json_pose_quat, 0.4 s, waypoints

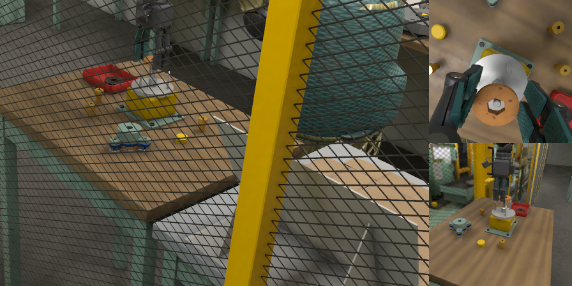R 697 -147 168, 1 0 -100, 5 -100 1, 56. Camera 1785 897 726, -71 -53 -46, -64 76 12
{"arm": {"position": [0.697, -0.147, 0.168], "rotation": [0.002, 1.000, 0.024, 0.006], "gripper": 0.056}}

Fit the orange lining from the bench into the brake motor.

{"arm": {"position": [0.698, -0.147, 0.130], "rotation": [0.000, 1.000, 0.024, 0.005], "gripper": 0.046}}
